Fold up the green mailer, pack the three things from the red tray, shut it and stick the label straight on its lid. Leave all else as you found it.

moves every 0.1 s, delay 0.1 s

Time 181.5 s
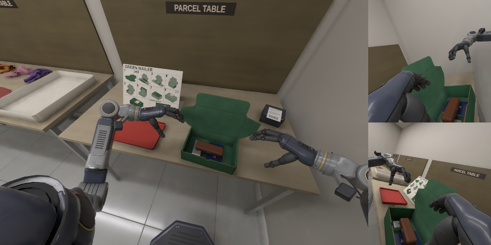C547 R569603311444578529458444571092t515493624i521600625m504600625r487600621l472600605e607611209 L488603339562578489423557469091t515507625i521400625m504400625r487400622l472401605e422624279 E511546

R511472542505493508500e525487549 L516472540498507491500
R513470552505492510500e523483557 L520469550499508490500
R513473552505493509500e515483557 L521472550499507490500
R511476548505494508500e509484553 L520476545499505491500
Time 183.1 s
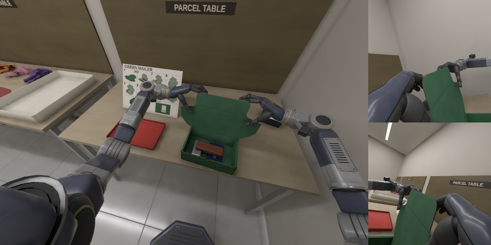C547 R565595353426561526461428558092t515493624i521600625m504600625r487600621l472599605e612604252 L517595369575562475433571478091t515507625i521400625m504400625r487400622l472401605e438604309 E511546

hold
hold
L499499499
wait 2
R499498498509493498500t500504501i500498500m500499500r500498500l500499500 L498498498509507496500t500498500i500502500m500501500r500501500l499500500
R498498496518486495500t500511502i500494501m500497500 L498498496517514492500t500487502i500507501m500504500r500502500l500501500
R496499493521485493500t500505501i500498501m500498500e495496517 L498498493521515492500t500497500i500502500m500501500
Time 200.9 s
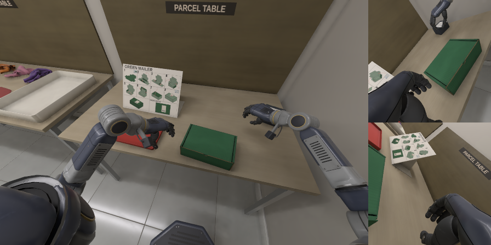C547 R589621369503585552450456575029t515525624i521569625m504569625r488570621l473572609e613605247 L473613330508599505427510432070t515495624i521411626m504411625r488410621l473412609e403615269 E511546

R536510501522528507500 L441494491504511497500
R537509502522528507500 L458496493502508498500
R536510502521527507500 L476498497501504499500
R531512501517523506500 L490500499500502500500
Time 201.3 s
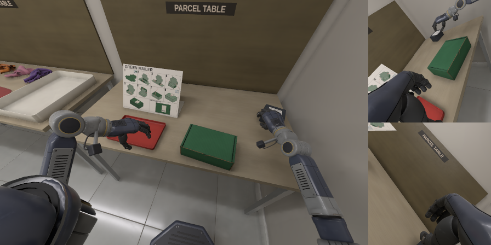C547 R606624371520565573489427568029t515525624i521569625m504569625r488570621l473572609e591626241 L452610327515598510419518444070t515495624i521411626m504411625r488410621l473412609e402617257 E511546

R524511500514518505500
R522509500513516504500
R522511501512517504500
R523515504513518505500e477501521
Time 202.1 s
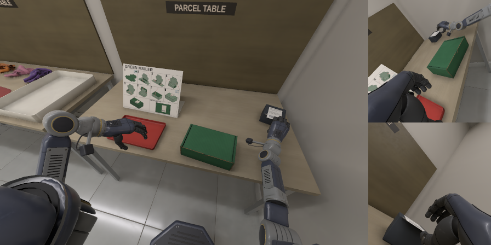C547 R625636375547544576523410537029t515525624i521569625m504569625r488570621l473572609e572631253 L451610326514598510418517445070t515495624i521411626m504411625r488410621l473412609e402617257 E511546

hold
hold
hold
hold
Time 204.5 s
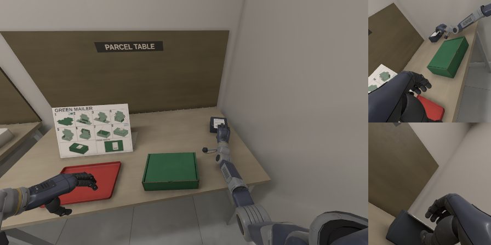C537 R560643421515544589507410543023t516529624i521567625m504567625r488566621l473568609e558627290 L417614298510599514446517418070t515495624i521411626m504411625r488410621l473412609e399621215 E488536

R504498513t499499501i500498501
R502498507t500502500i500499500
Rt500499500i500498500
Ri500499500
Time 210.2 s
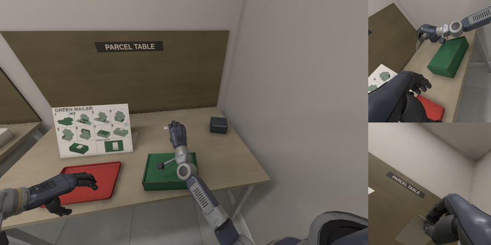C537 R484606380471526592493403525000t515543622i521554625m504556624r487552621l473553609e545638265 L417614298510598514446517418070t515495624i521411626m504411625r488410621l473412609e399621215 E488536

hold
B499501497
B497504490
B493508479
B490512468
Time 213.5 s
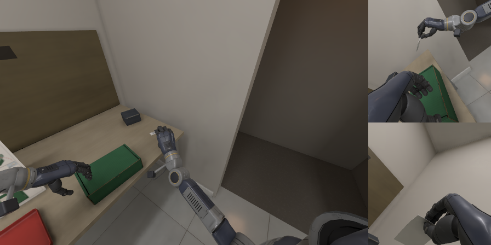C537 R462610370452525584488403522000t515542622i521554625m505555625r487552621l473553609e544637268 L401619316506600508442510419042t515482625i521425625m504425625r488425621l472423609e388610228 E488536

R450510474501487501500 L462508545497502504500t501483497i500508499m500504499r500504500l500504500e485472538
R450511473501487500500 L463508545497502504500t500497500i500504500m499503500e490472543
R450512473501488500500 L465507543497502504500t501488498i500508499m500505500e494471543
R452512474501488500500 L474505530t500505501i500500501m500501501
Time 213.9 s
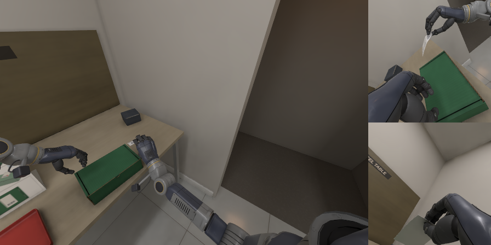C537 R438615358437523574485403518000t515542622i521554625m505555625r487552621l473553609e540635274 L384622336501600502439502421027t515472624i521431625m504430625r488429621l472427609e383597246 E488536

R455511475501489500500m500497499 L486502516500501502500
R459510476500490501500 L495500506t499506501i500498500
R464509479500491501500
R480505488m500498499
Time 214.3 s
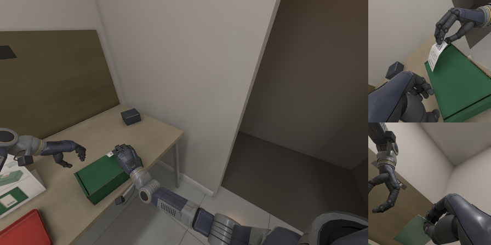C537 R419620348426522563483402515000t515542622i521554625m505555625r487552621l473553609e532631280 L380623340500600502438501421031t515476624i521430625m504429626r488429621l472427609e383594251 E488536

R495501496
hold
hold
hold
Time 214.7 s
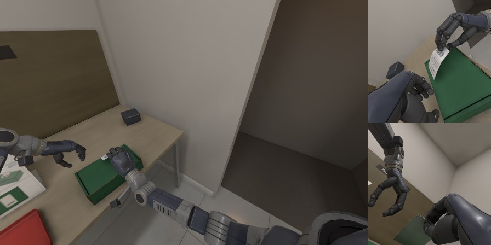C537 R417620347425522563483403515000t515542622i521554625m504555625r487552621l473553609e531630280 L380623340499600502438501421031t515476624i521430625m504429626r488429621l472427609e383595251 E488536

hold
E509504
E532516
E560531
Rt501505499 E578541
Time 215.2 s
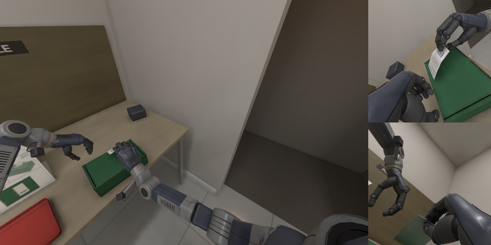C540 R431619356433522571485403517000t515542622i521554625m504555625r487552621l473553609e537629277 L394622354500600502430501429031t515476624i521430625m504429626r488429621l472427609e387593265 E495540

E574539
Rt501506498 E550526
Ri500495499
Rm500497499
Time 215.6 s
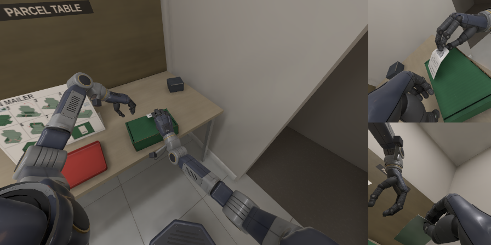C548 R466616371453522585490403520000t516543623i521554625m504555625r487552621l473553609e548626268 L429619378500600502414501449031t515476624i521430625m504429626r488429621l472427609e400590294 E509547

Ri499495498
Rl500499500
Rt501507498
hold
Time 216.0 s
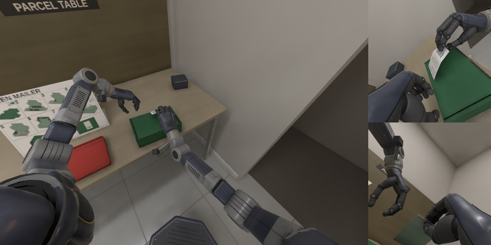C548 R468616371454522586490403520000t515542623i521554625m504554625r487552621l473552609e549626267 L431619379500600502414501450031t515476624i521430625m504429626r488429621l472427609e400590295 E510548

R500501499 L504499499
R498509500501500499500 L517502503
R496517501 L531505507
R498518500 L538507509
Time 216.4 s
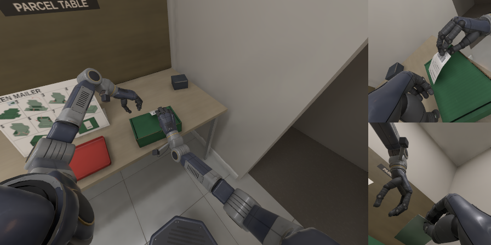C548 R467620372454522586489402519000t516543623i520554625m504554625r487552621l473552609e548625269 L438620381500600502414501450032t515476624i521430625m504429626r488429621l472427609e403591297 E510548

R501515497 L538507510
R503514494 L537506509e514499513
R504513493 L535508507
R503507495 L528513503
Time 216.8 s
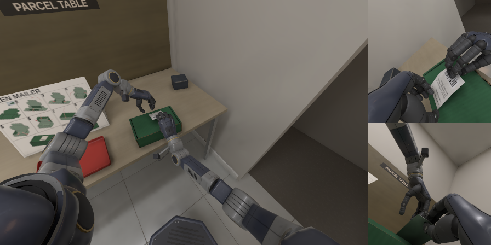C548 R467627370454522586489402519000t516543623i520554625m504554625r487552621l473552609e547626268 L454624385500600502414501450032t515476624i521430625m504429626r488429621l472427609e409591302 E510548

L521519499
L514520497501500500500
L508518497501500501500
L504513497502500501500
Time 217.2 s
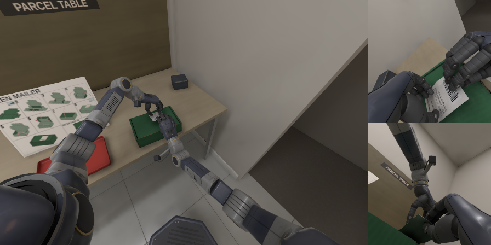C548 R467628370454522586489402519000t516543623i520554625m504554625r487552621l473552609e547626268 L460633385499600502414501450032t515476624i521430625m504429626r488429621l472427609e413596302 E510548

L502509498503500501500
hold
L499505499
L498505501498500500500
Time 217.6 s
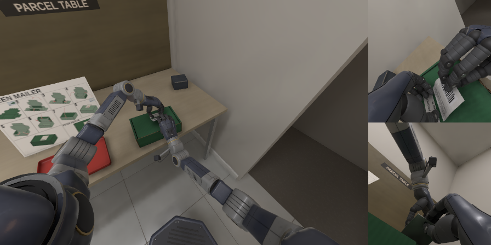C548 R467628370454522586489402519000t516542623i520554625m504554625r487552621l473552609e547626268 L461634386498600505414501450032t515476624i521430625m504429626r488429621l472427609e413597302 E510548

Rt500505498i500496499m500498499 L498505503497500499500
Rt500502500i500499500m500499500 L497505504497500498500
R501498499t500499500i500501500m500501500r500501500l500501500 L497504504498500498500
R501497499t500498500i500502500m500502500r500503500l500503500 L498504502499500499500
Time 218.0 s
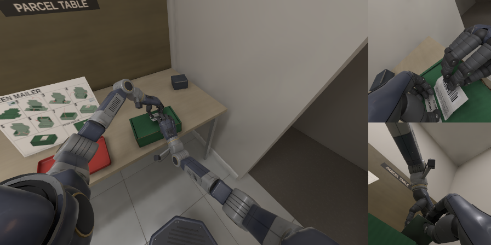C548 R467627370454522586489402519000t516541624i521555625m504555625r487552621l473552609e547626269 L460634387500600501414501450031t518477624i521430625m504430625r488429621l472427609e414596304 E510548

R501498500t500497500i500504500m500504500r500504500l500504500 Lt496500500
R501498500t500496500i500505500m500505500r500505500l500505500 L499505500t496500500m499499500
R501498499t500488500i500509500m500509500r500510500l500514500 Lt496500500
Rt499487500i500508500r500510501 Lt495500500
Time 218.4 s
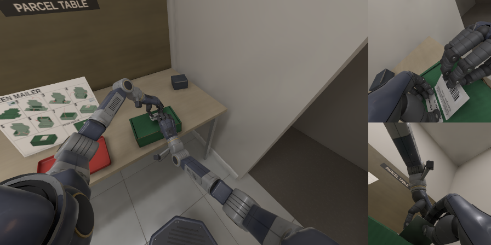C548 R467626370454522586489402519011t516535624i521561625m504561625r487559621l473560609e547626268 L460634388500600500414501450031t517477624i521430625m504430625r488429621l472427609e414595304 E510548

R500499500t499487500m500505500r500508501l500508500 Lm500499501
Rt499491500l500503500
Lt496501501
R501500500t499498500 Lm500498501
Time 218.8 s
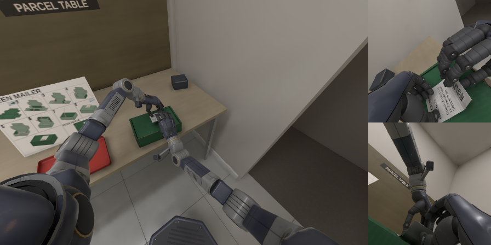C548 R467626370454522586489402519029t515522624i521566625m504566625r487567622l473568609e547626268 L460634388500600501414501450031t515477624i521430625m504430625r488429621l472427609e414595304 E510548

Rt499501500
R501500500 L499505499
R501501501t499503500
Rt499503501
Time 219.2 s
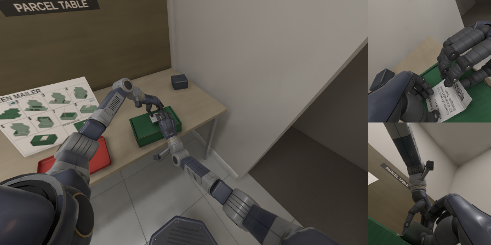C548 R467627371454522586489402519028t516523624i521566625m504566625r487567622l473569609e547626269 L460634388500600500414501450031t514476625i521430625m504429626r488429621l472427609e414595304 E510548

Rt499503501 Lt498501500
Rt498503500 Lm500499500
Rt498502500
Ri500501500m500501500r500501500l500501500 Lt499501500
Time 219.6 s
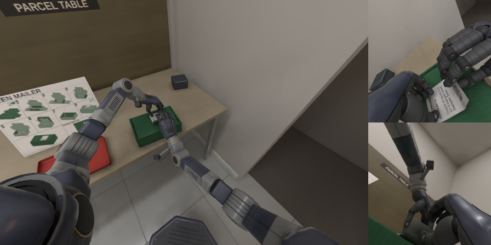C548 R467627371454522586489402519024t515527624i521566625m504566625r487567622l473569609e547626269 L459634388500600501414501450032t514476625i521430625m504429625r488429621l472427609e414595304 E510548

Rt498500500 Lt499502500
hold
Rt498499500 Lt500502500m501500500
hold
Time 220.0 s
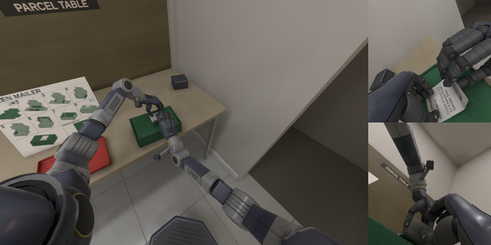C548 R467627371454522586489402519025t515527625i521567625m504567625r487568622l473569609e547626269 L459634388500600501414501450032t514477624i521430625m504429625r488429621l472427609e414595304 E510548

R502499498
R503499495t498499500
R504500494 Lm499500500
R504500494
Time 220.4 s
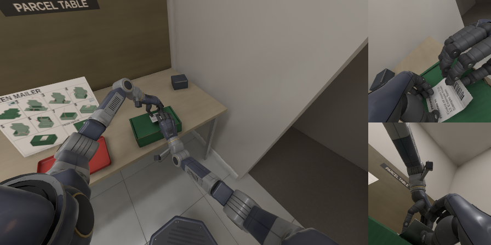C548 R468627369454522586489402519025t515526625i521567625m504567625r487568622l473569609e548627267 L459634388500600501414501450032t514477624i521430625m504429625r488429621l472427609e414595304 E510548

R504499494
R504499493t501500500
R504500493 Lt500501500
R503500493
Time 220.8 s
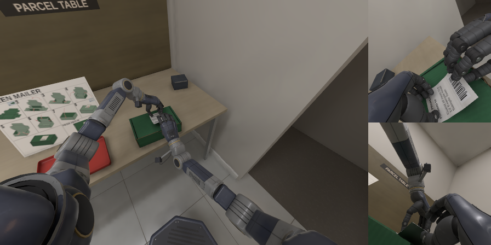C548 R470626366454522586489402519026t514526625i521567625m504567625r487568622l473569609e550628264 L459634388500600501414501450032t514477624i521430625m504429625r488429621l472427609e414595304 E510548

R503500493 Lm500501501
R504499494 Lt501499500
R503499496e505500499 Lt501492499i500503500m500502500
Lt502485497i500507499m500503499
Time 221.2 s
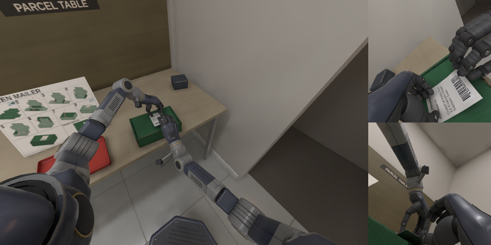C548 R471627364454522586489402519026t514526625i521567625m504567625r487568622l473569609e552629262 L459634388501600501414501450031t514477624i521431625m504430625r488429621l472427609e414595304 E510548

R501500499 Lt502484497i500507499m500504499
Lt501492498i500503499
Lt499512502i500494501m500498501
Lt499514503i500492501m500497501
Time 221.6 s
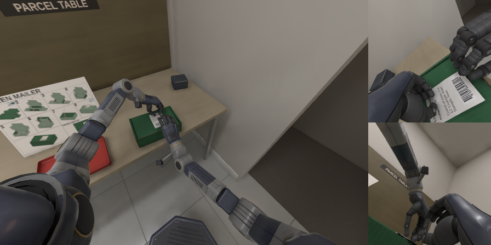C548 R471627364454522586489402519026t514526625i521567625m504567625r487568622l473569609e552629262 L460634387501600501414502450017t516466622i521436624m504432624r488429621l472427609e414596304 E510548

Li500491502m500496502
R499499498 Lt499509502i500493501
Lt499509502i500495501
Lt499509502
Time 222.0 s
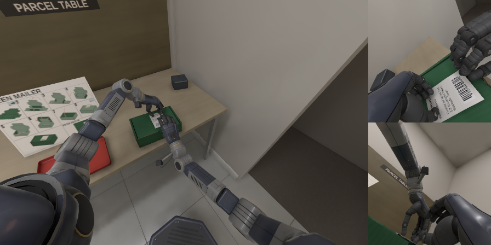C548 R470627364454522586489402519026t514526625i521567625m504567625r487568622l473569609e552629262 L460634388501600501414501450029t515473624i521428625m504430625r488429621l472427609e414596304 E510548

Lm501497501
Lt499509501i500499500
R504498500t501495500i500505500m500505500r500505500l499505500 L500503497t499509501i500501500
R516493502500498500500t501487500i500513500m500514500r500512500l500512500 L502498492m500498501
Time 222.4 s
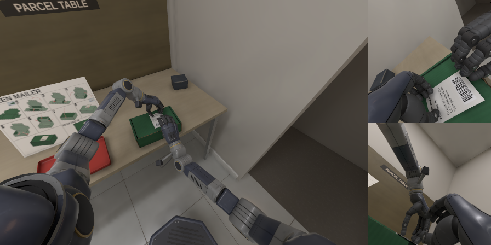C548 R471626364454522586489402519028t515525625i521568625m504568625r487569622l473571609e552629261 L460634387501600501414501450034t515477624i521426626m505429625r488429621l472427609e414596304 E510548

R531486505500496500500t500484499i500516500m500516500r500516500l500515500 L506494485i500503500
R545480511500495500500t500488500l500511500 L511495478501500501500t500501500e491507488
R552478516500494500500t500494500m500505500l500506500 L513499476502500501500t501496499m500502499e491509486
R554477519500493500500 L508506484503500502500t501495499
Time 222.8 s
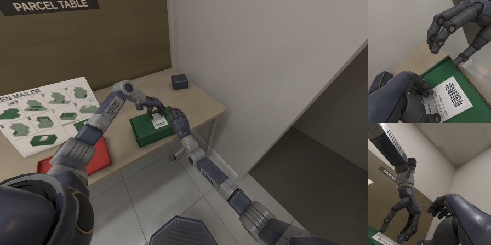C548 R488619368448522583487403518059t515509625i521584625m504584625r487585622l472587609e565629260 L464633379500600502414501450038t514481625i521429626m505428626r488429621l472427609e411599299 E510548

R553478520500493500500 L503510494503500502500
R547482518500494500500 L500506500498500499500t500498500
R536487513500495500500 L500504499493500496500t500498500
R519493507 L503498494t500497500
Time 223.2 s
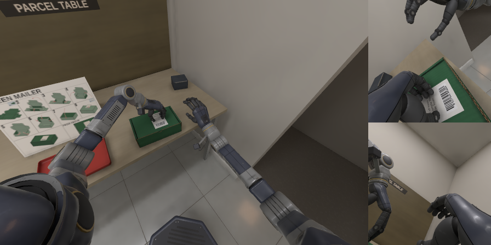C548 R508611376441522577485403517060t515509625i521584625m504584625r487585622l473587610e580622267 L464634378501600500414501449034t514478624i521430626m504429625r488429621l472427609e410600298 E510548

L507494487499501500500
L510494480502500501500t501499500m499500500
L511499477503500502500
R501498498 L508506484505500503500
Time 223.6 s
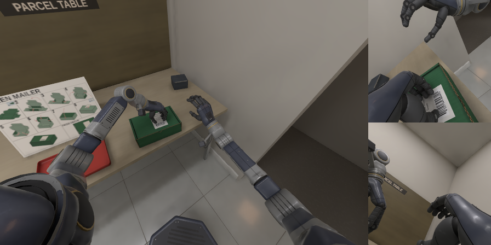C548 R509610376440522577485403517060t515509625i521584625m504584625r487585622l473587610e581621266 L468633371500600502414501450032t515476624i521429626m504430625r488429621l472427609e409603294 E510548

L503509495504500502500
L500506500497500499500
L498503502493500496500
L494497502
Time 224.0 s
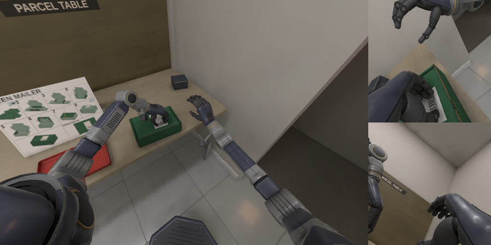C548 R509610377440522577485403517060t515509625i521584625m504584625r487585622l473587610e581621267 L468635370501600500414501449032t515476624i521430626m504430625r488429621l472427609e410604294 E510548

L489492502499500500500e495492503
L484493503502500501500e492492500
L484499503503500502500e495498497
L490506501504500503500e498504495
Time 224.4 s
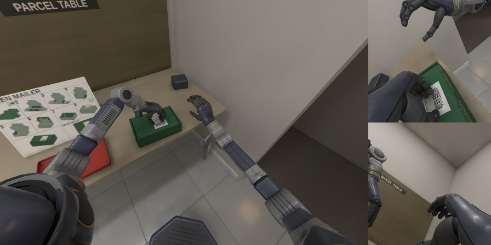C548 R509610376440522577485403517060t515509625i521584625m504584625r487585622l473587610e581621267 L462633371500600501414501449032t515476624i521429626m504430625r488429621l472427609e407602293 E510548

L498509499504500502500e500505495
L501506500498500499500
L499503502493500497500
L496497506i500499500
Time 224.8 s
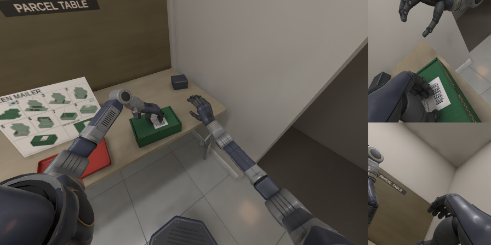C548 R509610377440522577485403517060t515509625i521584625m504584625r487585622l473587610e581622267 L461634373501600500414501449031t515477624i521430625m504430625r488429621l472427609e407602294 E510548

L493491511499500500500
L491492517502500501500
L490499518504500502500
L494506510505500503500
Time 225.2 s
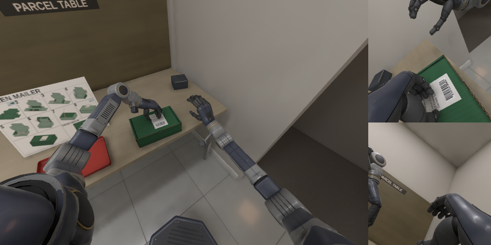C548 R509610376440522577485403517060t515509625i521584625m504584625r487585622l473587610e581621266 L457633379500600501414501450032t515477624i521429625m504430625r488429621l472427609e408599297 E510548

L499509502504500503500
L501506499498500499500
L500503501493500497500
L502497505
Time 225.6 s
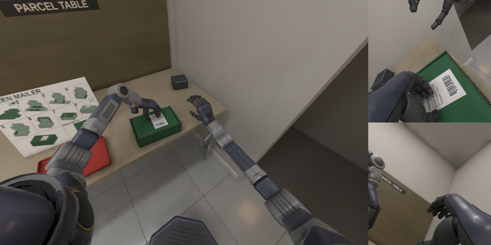C548 R509610377440522577485403517060t515509625i521584625m504584625r487585622l473587610e581622267 L457634381501600500414501450032t515477624i521430625m504430625r488429621l472427609e410598299 E510548

L504492509499500500500
L506493514502500501500
L506499514504500502500
L505506508505500503500
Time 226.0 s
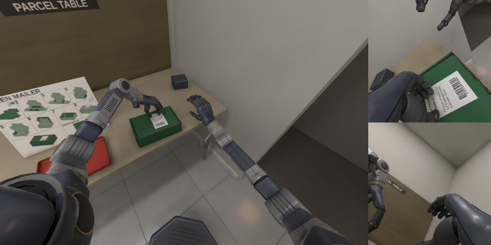C548 R509610376440522577485403517060t515509625i521584625m504584625r487585622l473587610e581621266 L459633386500600501414500450032t515476624i521429625m504430625r488429621l472427609e413595303 E510548

L502509501504500502500
L500505499498500499500
L499502500493500496500
L499488499494500497500e500487508
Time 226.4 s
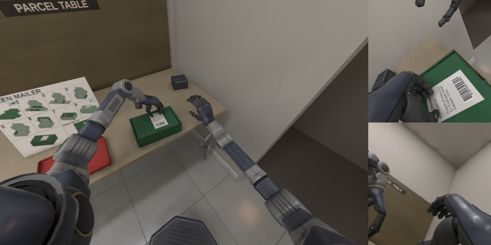C548 R509610377440522577485403517060t515509625i521584625m504584625r487585622l473587610e581622267 L459634388501600500414501450032t515476624i521429625m504430625r488429621l472427609e414595304 E510548

L496474495498500499500t500507500i500495500m501494500r500494500l500494500
L486468485t500515500i500486500m501486500r500486500l500486500
L476470475501500500500t500513500m500487500
L468474468
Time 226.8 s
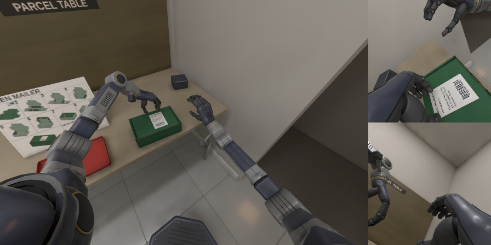C548 R509610376440522577485403517060t515509625i521584625m504584625r487585622l473587610e581621266 L453622381501600499414501450056t515488624i521418626m504418625r488417621l472415609e407592300 E510548

L463477465501500501500i500498500
L462478464501500501500e474500471
L462478463
L462477463501500501500
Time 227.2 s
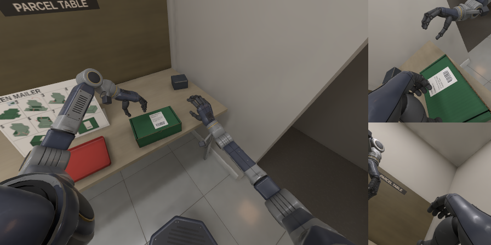C548 R509610376440522577485403517060t515509625i521584625m504584625r487585622l473587610e581621267 L436612366500600501414501449060t515491624i521416625m504415625r488416621l472413609e396593287 E510548

L466479467
L481488480
L495496493
hold
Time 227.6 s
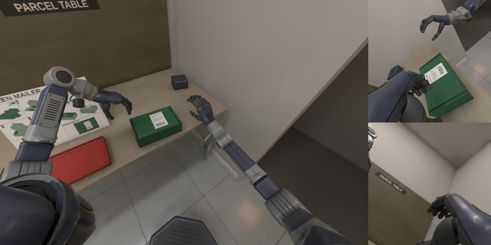C548 R509610377440522577485403517060t515509625i521584625m504584625r487585622l473587610e581621267 L427607357500600502414501449060t515491624i521416625m504415625r488416621l472413609e392593281 E510548

hold
hold
hold
hold
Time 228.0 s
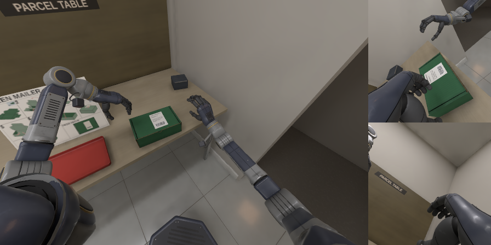C548 R509610377440522577485403517060t515509625i521584625m504584625r487585622l473587610e581621267 L427607357500600502414501449060t515491624i521416625m504415625r488416621l472413609e392593281 E510548

R501498498 L501498499
hold
hold
hold
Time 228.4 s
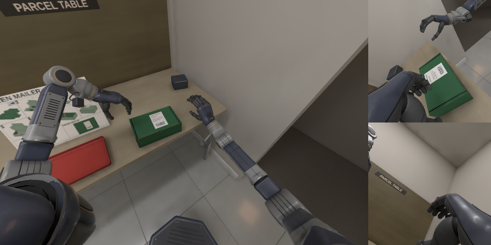C548 R509610376440522577485403517060t515509625i521584625m504584625r487585622l473587610e581622266 L427607357500600501414501449060t515491624i521416625m504415625r488416621l472413609e392593281 E510548

hold
hold
hold
hold
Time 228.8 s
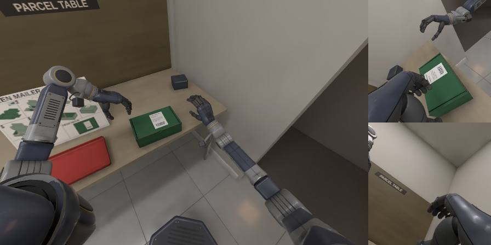C548 R509610376440522577485403517060t515509625i521584625m504584625r487585622l473587610e581622267 L427607358500600502414501449060t515491624i521416625m504415625r488416621l472413609e392593281 E510548

hold
hold
hold
hold
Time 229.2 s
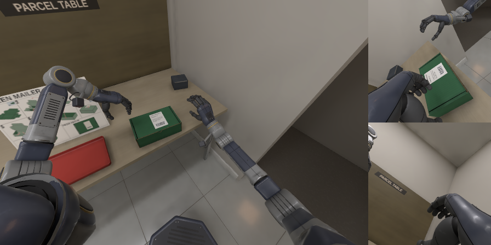C548 R509610376440522577485403517060t515509625i521584625m504584625r487585622l473587610e581622267 L427607358500600502414501449060t515491624i521416625m504415625r488416621l472413609e392593281 E510548

done
